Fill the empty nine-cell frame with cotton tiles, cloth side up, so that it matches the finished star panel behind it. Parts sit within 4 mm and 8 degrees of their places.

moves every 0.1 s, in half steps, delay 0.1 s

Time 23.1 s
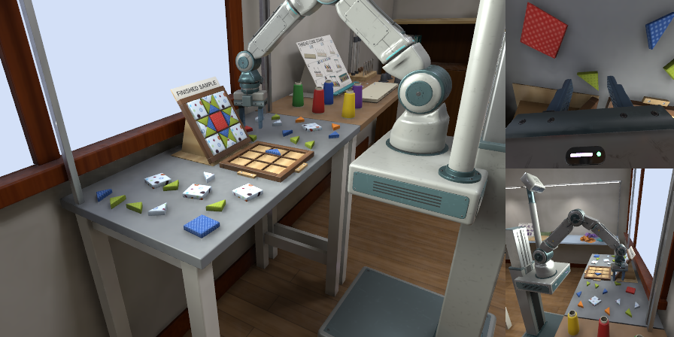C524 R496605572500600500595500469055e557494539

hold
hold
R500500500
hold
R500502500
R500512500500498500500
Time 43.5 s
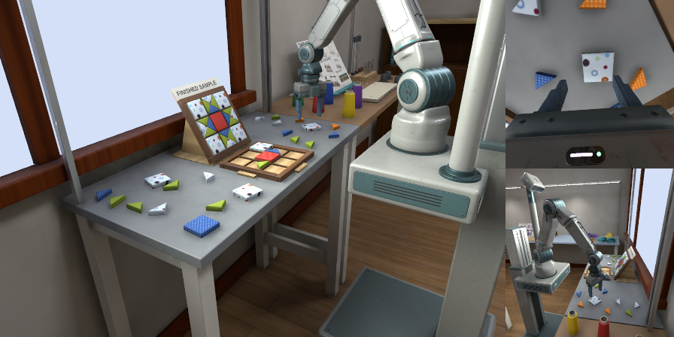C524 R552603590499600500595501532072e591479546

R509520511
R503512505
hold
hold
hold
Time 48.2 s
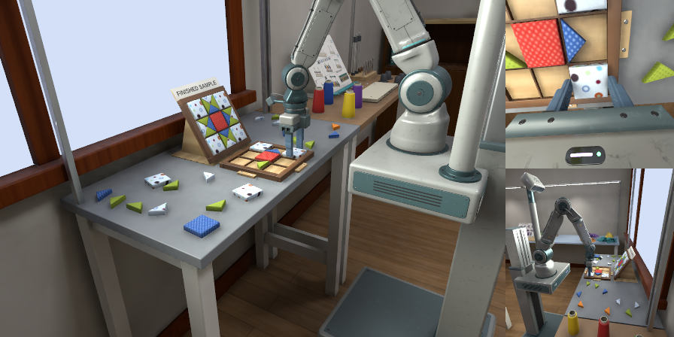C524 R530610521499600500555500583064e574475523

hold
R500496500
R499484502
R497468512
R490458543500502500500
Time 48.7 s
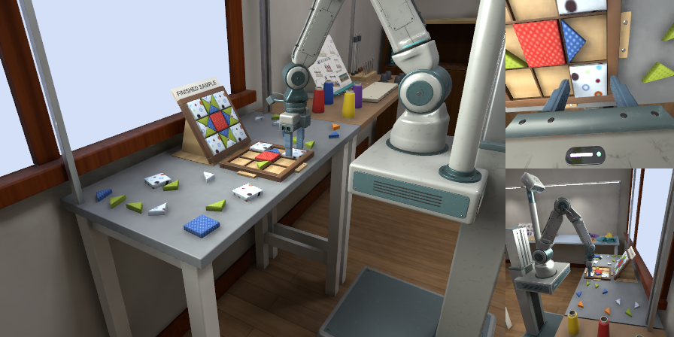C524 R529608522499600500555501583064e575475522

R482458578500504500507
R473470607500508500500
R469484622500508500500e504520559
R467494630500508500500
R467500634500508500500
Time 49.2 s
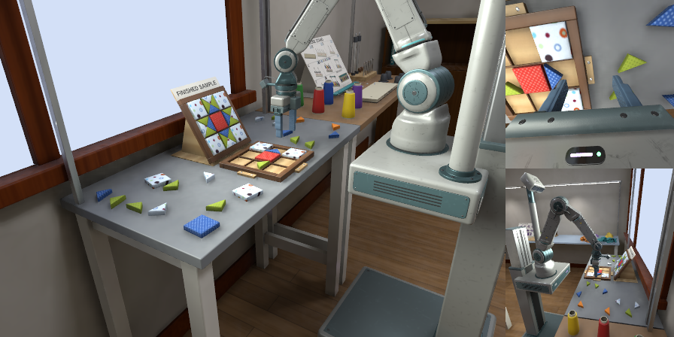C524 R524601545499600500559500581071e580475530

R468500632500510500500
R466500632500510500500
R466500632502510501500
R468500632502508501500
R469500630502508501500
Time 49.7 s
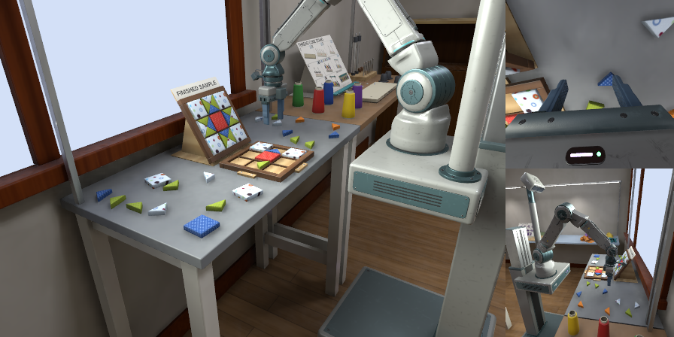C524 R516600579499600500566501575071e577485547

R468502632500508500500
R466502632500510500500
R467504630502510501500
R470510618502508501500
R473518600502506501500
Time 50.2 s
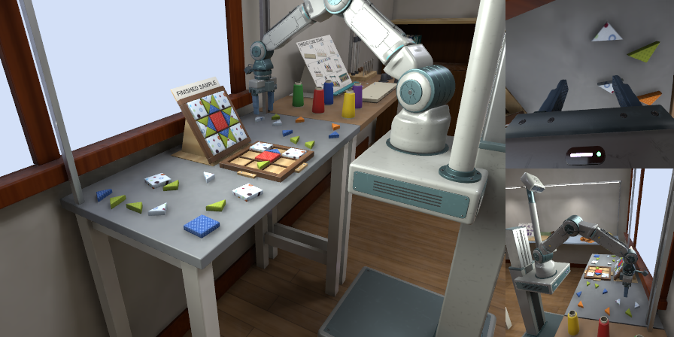C524 R508601612500600500571500570071e571502562

R482528570
R488530540502502501500
R496524515
R498514506e502512509
R500506500
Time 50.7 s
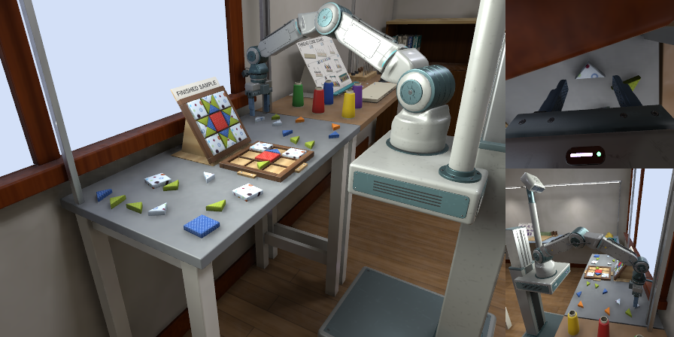C524 R504607625500600500573500568071e565518570

hold
hold
hold
hold
R500512500
R498522499
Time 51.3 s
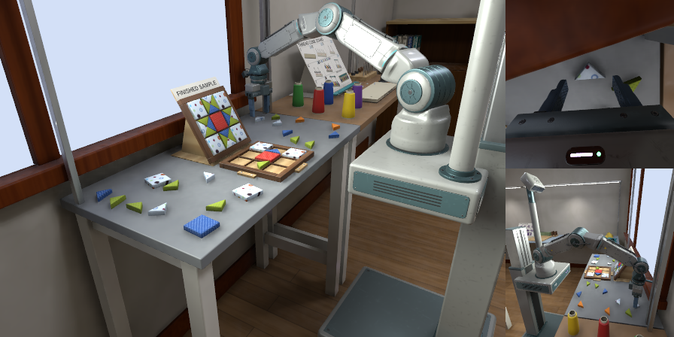C524 R504607625500600500573500568071e566518570

R500528500
R499524502500502500500
R502518501
R500510500500500500460
R500502500500500500460
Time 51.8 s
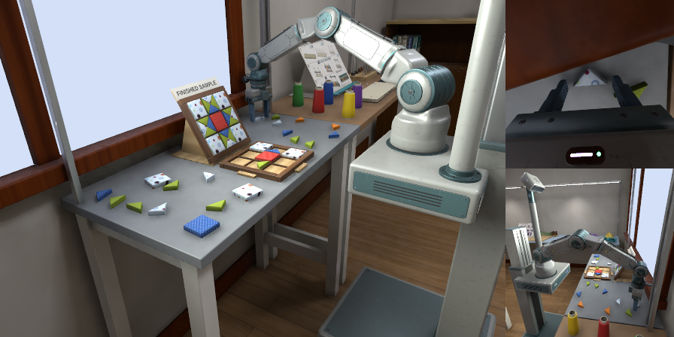C524 R504613625500600500574500568071e565521571

R500500500500500500460
R500500500500500500490
R500498500500500500490
R500484500500500500490
R500468494500502500500
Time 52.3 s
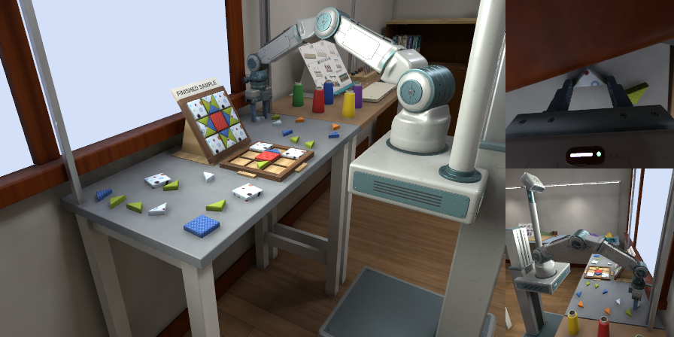C524 R504613625500600500573500568055e565521571

R501448467500510500500
R504440437500518500500
R505448404500528500500
R507468383498534499500
R506488371498538499500
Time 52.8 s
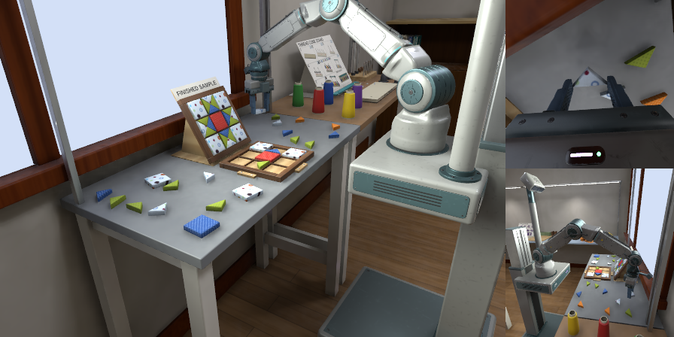C524 R505601611499600501583500556055e567507564

R507496369499540498500
R507498367499540498500
R507498369500538500500e501448432
R507498369500538500500
R507500369498540499500
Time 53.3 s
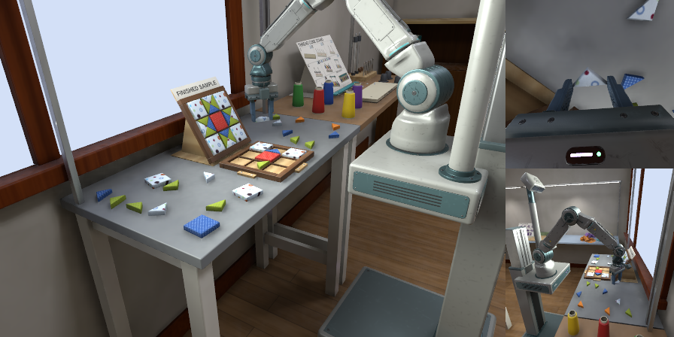C524 R506600577499600501597500525055e568490546

R505500368498540499500
R503500368498540499500
R499498368500538500500
R492500369501540498500
R483500370501540498500
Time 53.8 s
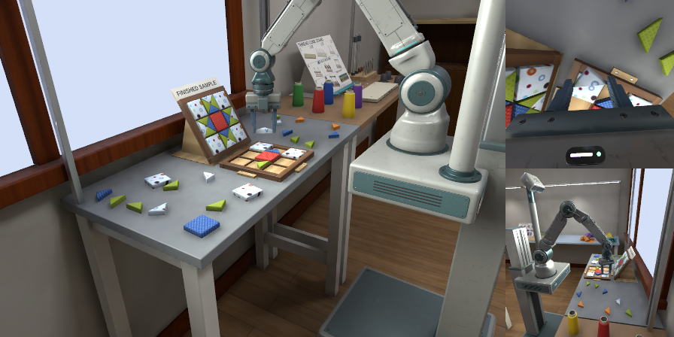C524 R507600544499600500600501490055e567481527

R477500371498540499500
R470500373498540499500
R467502376500538500500e477506443
R466508388500534500500
R471514404500530500500
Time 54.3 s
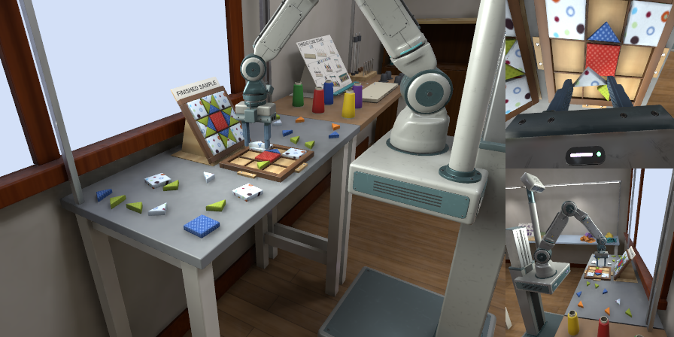C524 R500601511500600500590500457055e562480510

R480520434499522502500
R489526459500512500500
R494520484
R497514495500502500500
hold
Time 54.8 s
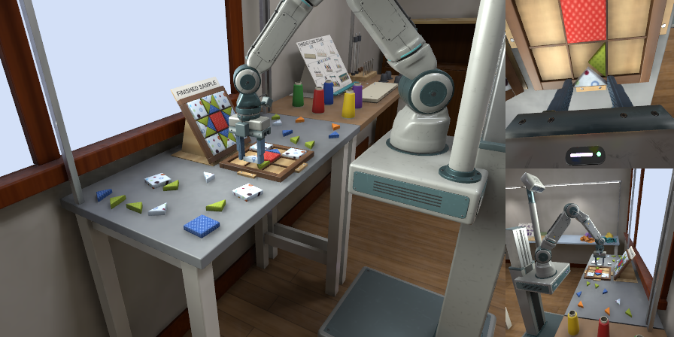C524 R496606499500600500584500445055e556483502

hold
hold
hold
R501504498500500500504
R499508496502500501500
R499512496
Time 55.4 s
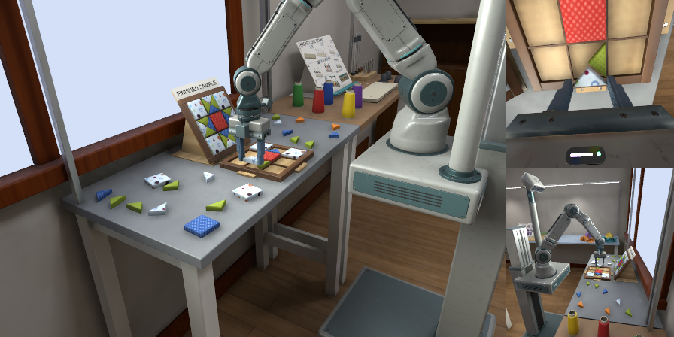C524 R496607499500600500583500445055e555484501

R499512498
R501508502
R503506505
R503506505
R503510503500500500510
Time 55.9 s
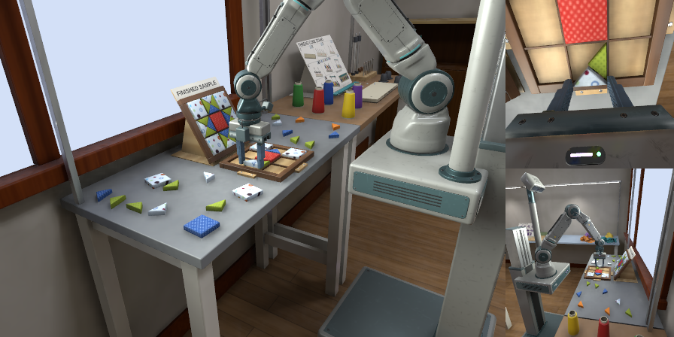C524 R496609499500600501583501445055e554485501

R502508501500500500508
hold
hold
R500496500
R498484499
R492472498498500499500
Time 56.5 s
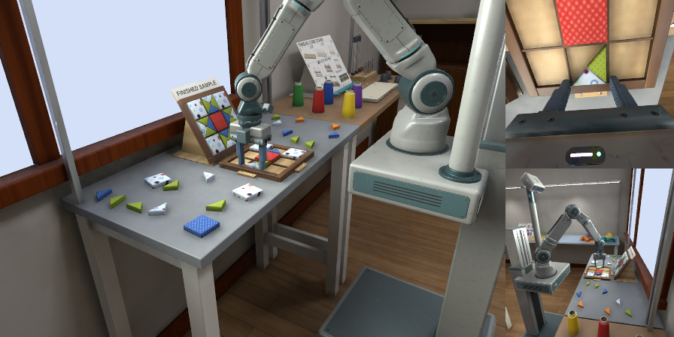C524 R496610499500600501583501445063e553485501

R468460487
R440458476498502499480
R411466462500504500500
R394480457500506500500
R383492452500506500500
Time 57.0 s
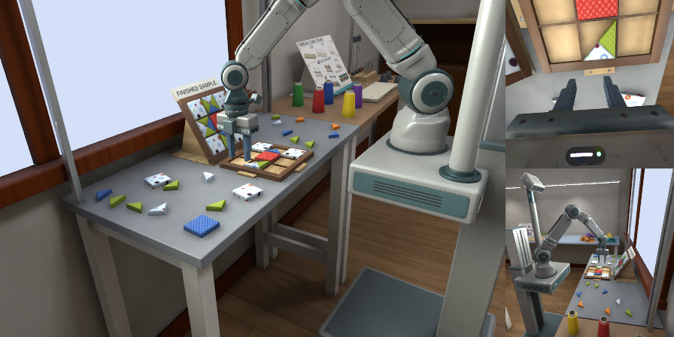C524 R485601495500600500583500444043e552486499

R382498453500506500500
R383502452499506502500
R386504455499506502500
R401510461499506502500
R418516468
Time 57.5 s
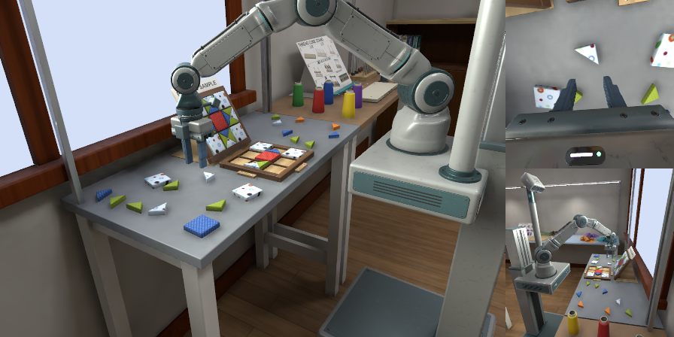C524 R455600482500600500579500439043e535506492

R446522478499504502500
R470524487
R489518495
R496510499
hold
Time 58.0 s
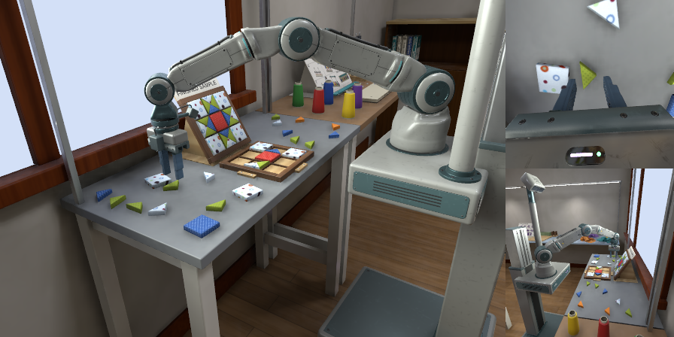C524 R443605477500600500578500437043e527523488

hold
hold
R500512500
R500524500501500498500
R500530500
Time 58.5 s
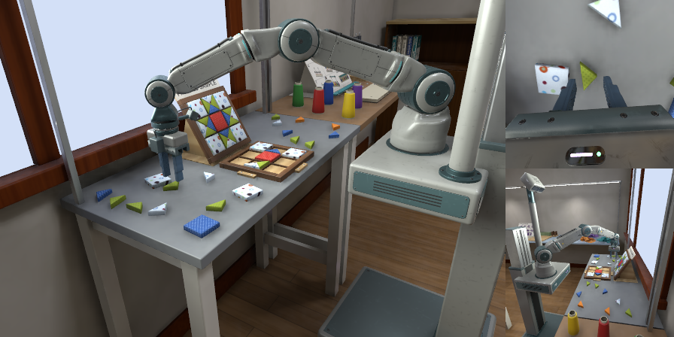C524 R443607477500600500578500437043e526523488

R500524500
R502516501
R502508501500500500460
R499502502500500500460
R499500502500500500460
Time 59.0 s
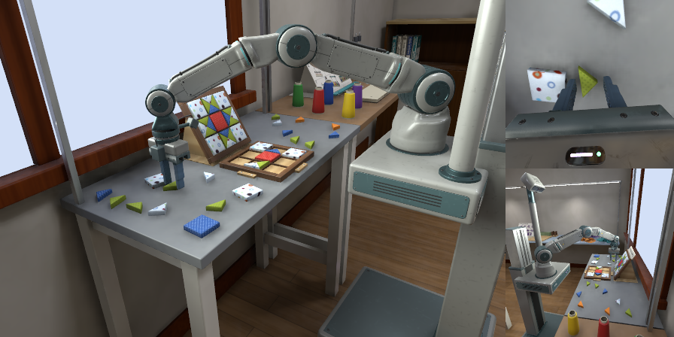C524 R443612477501600500578500437029e525526488

R500500500500500500490
R500496500500500500490
R502484501500500500490
R507468504
R530452517500498500500e524438519
R558446531500496500500
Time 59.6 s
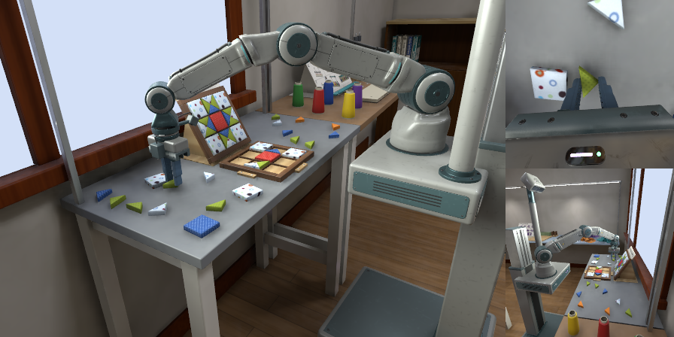C524 R443609477501600500578500437027e526524488

R586454548499496502500
R606472558500496500500
R617490563501494498500
R618496566499494498500
R617500565498494499500
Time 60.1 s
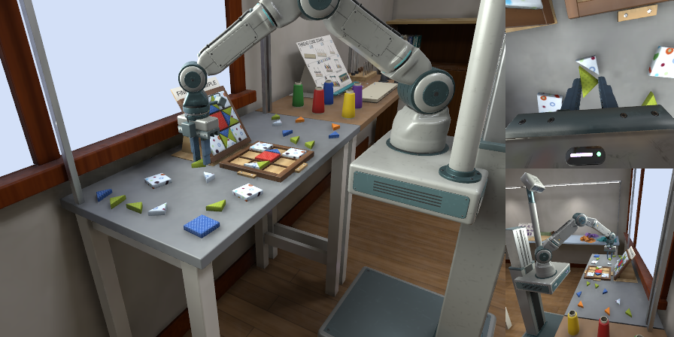C524 R465600489500600500580500440027e541498496

R615502562500494500500
R605506555501494498500
R589510546501496498500
R561516534
R536520521501498498500
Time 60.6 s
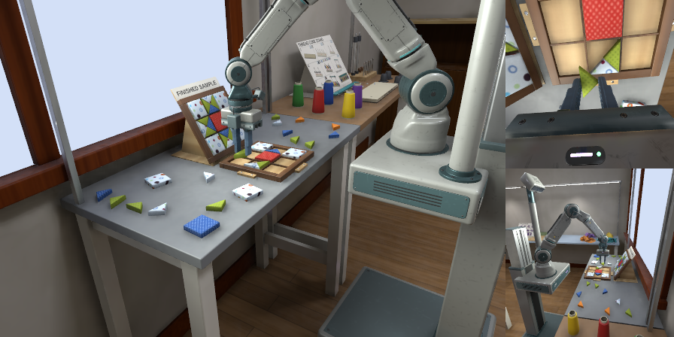C524 R492601504499600500583500444027e556483503

R516518509
R503512503
R500506500
R500502500
hold
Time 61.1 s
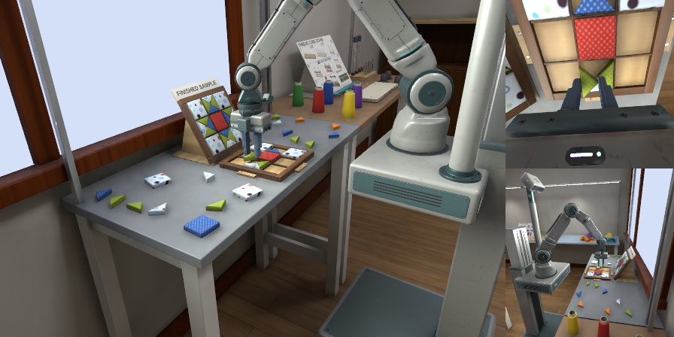C524 R497605507500600500583500445027e557483505

hold
R499504502500500500504
R498508501
R498512501
R500514500
R502512499
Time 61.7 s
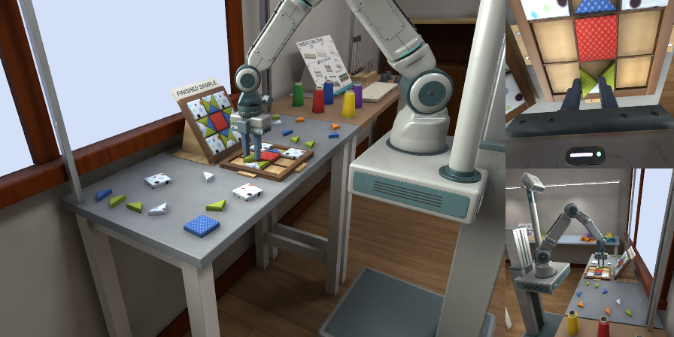C524 R496607507500600500583499445027e556484505

R502508499
R502504499
R502504499500500500510
R502502501500500500508
hold
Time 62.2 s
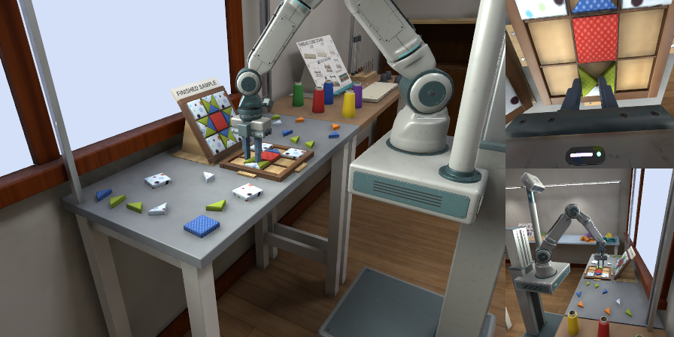C524 R497609506500600500583500445035e555484505

hold
R500498500
R501484502e510492507
R502468513e522484511
R511460549502498501500e531480523
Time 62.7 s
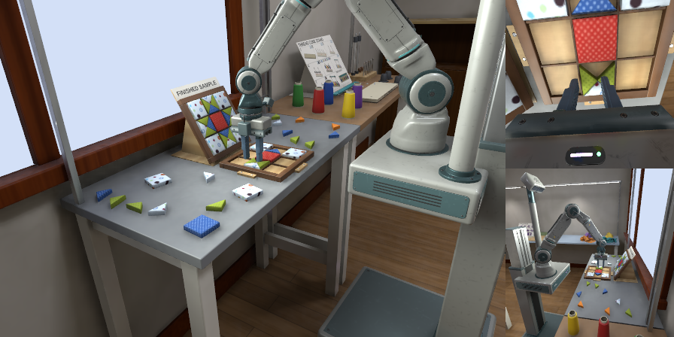C524 R497607507500600500583500445035e555484505

R516464588502498501508
R524478619500496500500
R526490633
R527498637500496500500
R527498637500496500500
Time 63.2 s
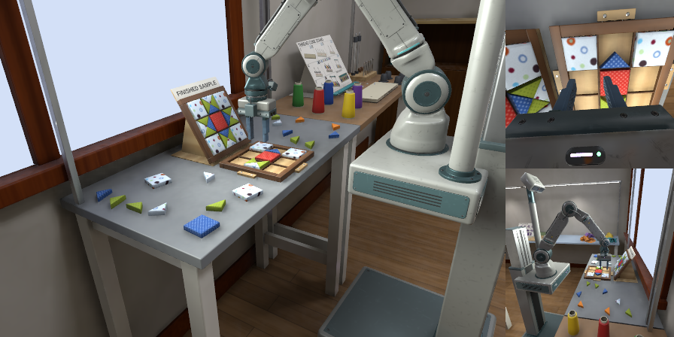C524 R502601532500600500585500447043e562480515

R529500637500494500500
R529500637500494500500
R527500637500496500500
R527500637500496500500
R527502637500496500500
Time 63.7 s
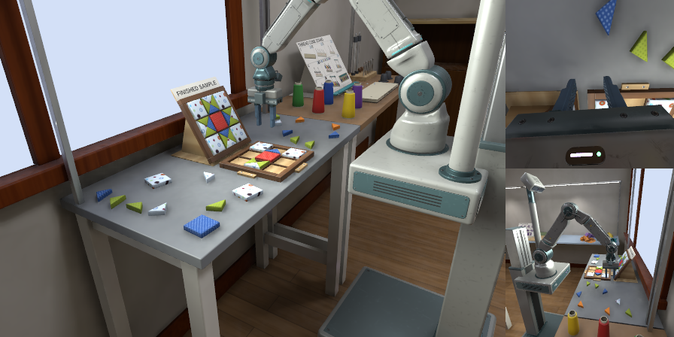C524 R509600567500600500587500451043e565483531

R529502637500496500500e514532573
R527500637500496500500
R528500639502494501500
R527500637
R528502635501496502500
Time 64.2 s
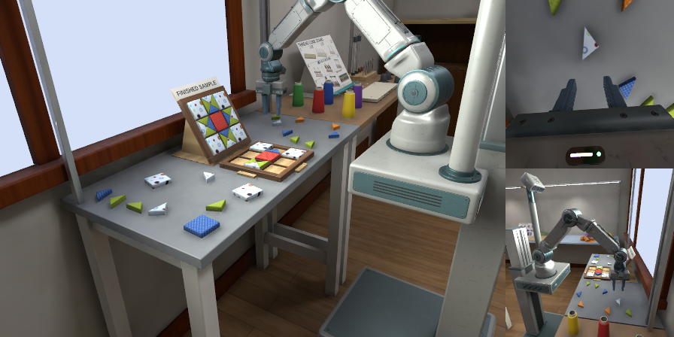C524 R517601602500600500589500455043e568492549

R526508626499496502500
R522514612500496500500
R514520581
R508524550502498501500
R506520523
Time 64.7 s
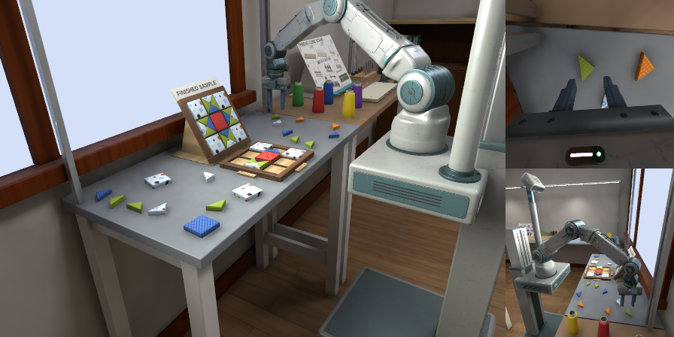C524 R522604630500600499590500457043e570507565

R502514507
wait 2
R500500500
hold
R500502500
R500512500
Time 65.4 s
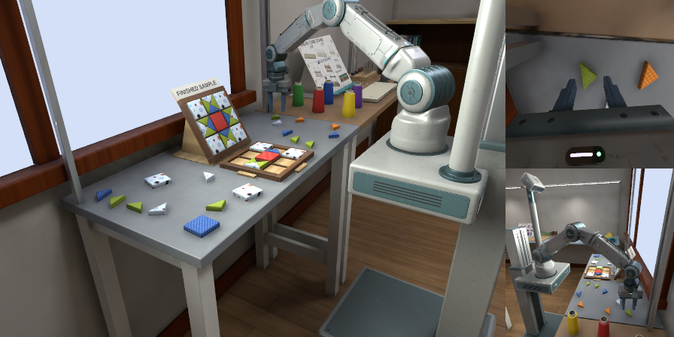C524 R523606631500600500591500458043e569510567

R500522500501500498500
R500528500
R498524499
R500516500
R500508500502500501460
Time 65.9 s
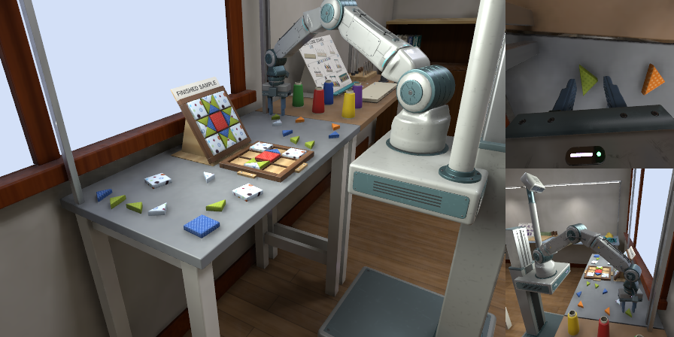C524 R523611631501600500591500458043e568512568

R500504500502500501460
R501500498500500500461
hold
R500496500
R500484500
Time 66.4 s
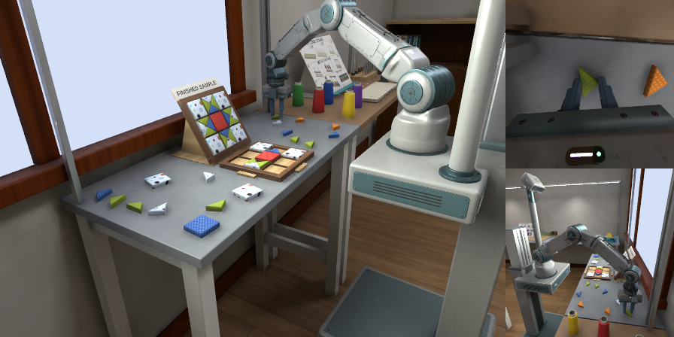C524 R523612631501600501591500458027e568512568

R500470494
R497454468500502500500
R493446438e514436460
R490454404500504500500
R492474383500506500500
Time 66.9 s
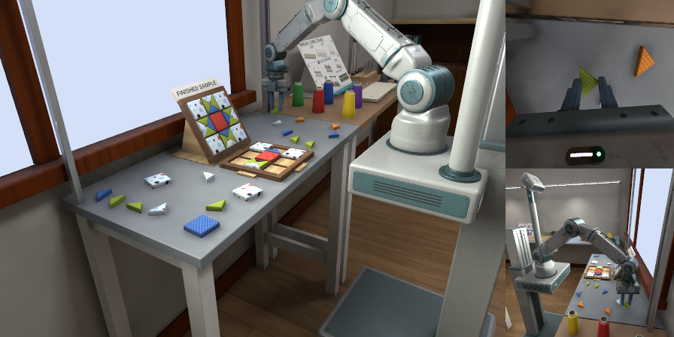C524 R522603623500600501590500457027e569504563

R489490372498506499500
R490496370498504499500
R490498370498504499500
R490498370498506499500
R488498369498506499500
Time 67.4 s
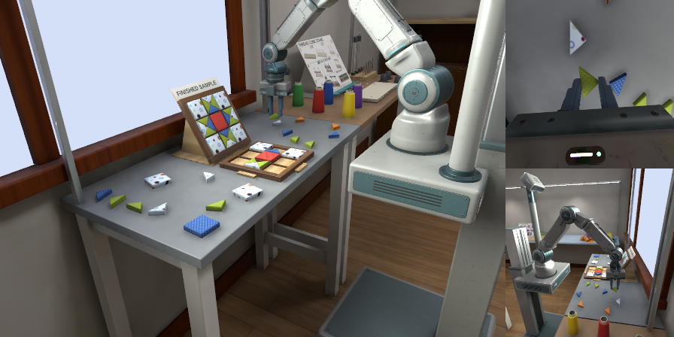C524 R519601590500600501588500453027e570488546

R489500372498506499500
R489500372500506500500
R489500372500506500500
R490500370500504500500
R491502374498504499500e502482449
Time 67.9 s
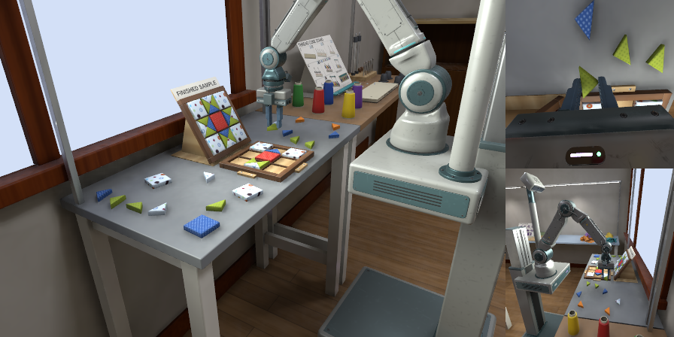C524 R516601557500600501585500448027e569480529

R492506385498504499500
R492510404498504499500
R495514432500504500500
R497518460
R499516483
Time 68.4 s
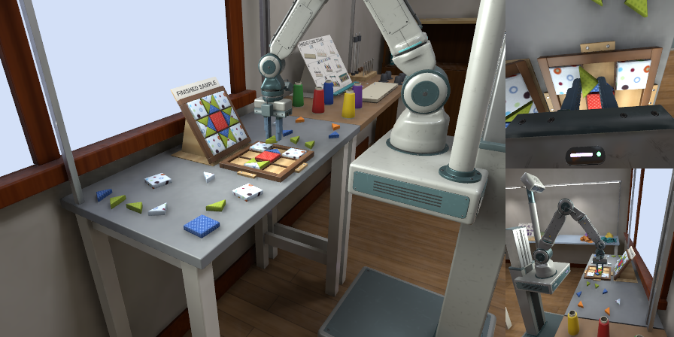C524 R514603533500600500583500445027e568477517

R499512496
R500506500
hold
R500500500
hold
R500500500500500500504
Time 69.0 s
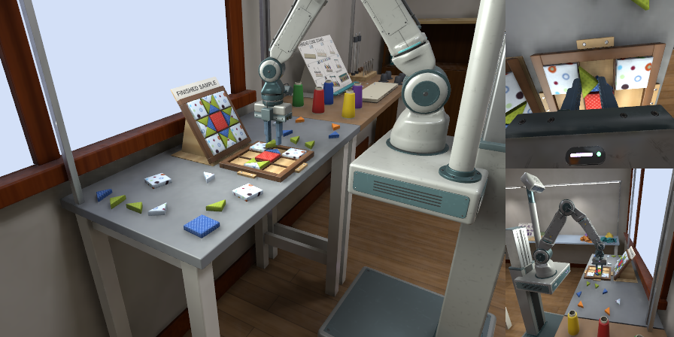C524 R514605532500600500583500445027e566478517

R499504502
R498508501
R498512501
R500514500
R502512499
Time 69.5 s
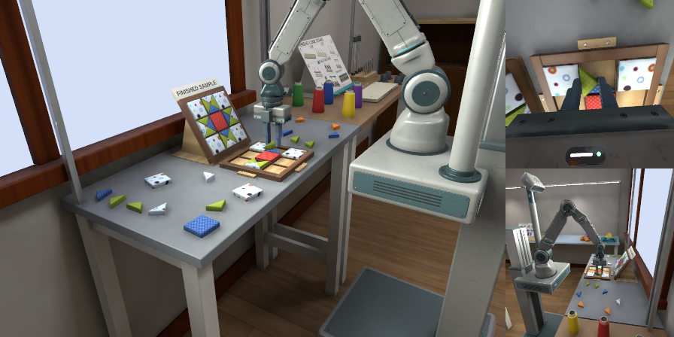C524 R513607532500600500583500445027e565479517

R504508499
R502504499
R502504499500500500510
R500502500500500500508
hold
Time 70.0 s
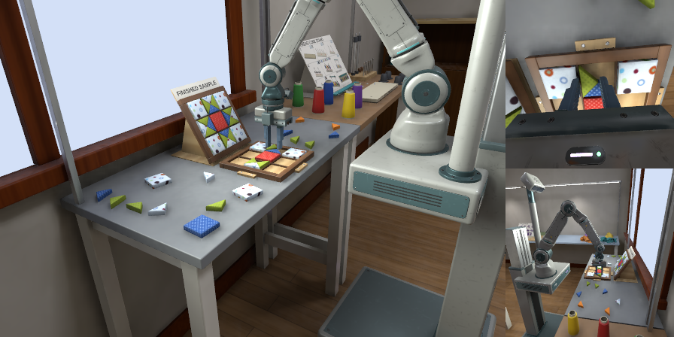C524 R514609532500600500583500445037e564480517

hold
R500496500
R502486501
R506472508500498500500
R522462533498490499500
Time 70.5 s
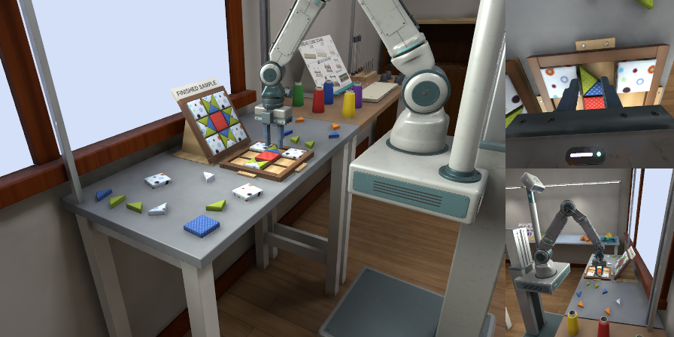C524 R514607532500600500583500445035e565479517

R540462562498482499508
R560476588500476500500
R567490599500474500500
R565506592500476500500
R552514578500480500500
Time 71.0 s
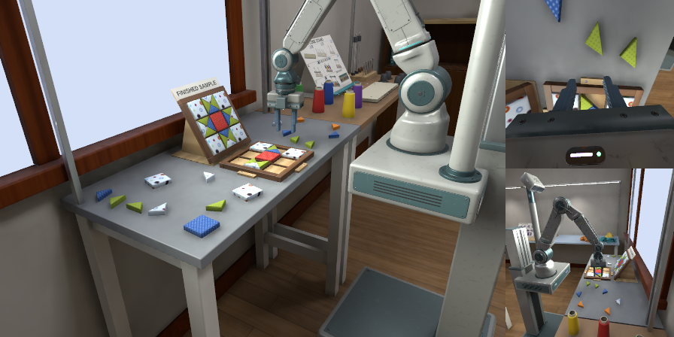C524 R527601551500600500592500460043e575475523

R536522550500486500500
R517524528500492500500
R507520510
R501512502
hold
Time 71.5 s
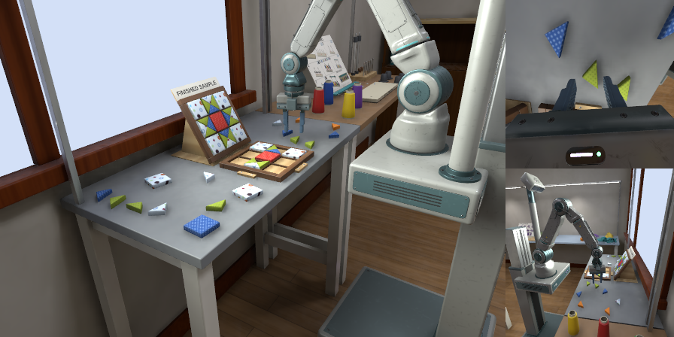C524 R533606560500600499595500469043e577477531

hold
hold
R502512501
R502522499502500499500
R501528498
R498524499
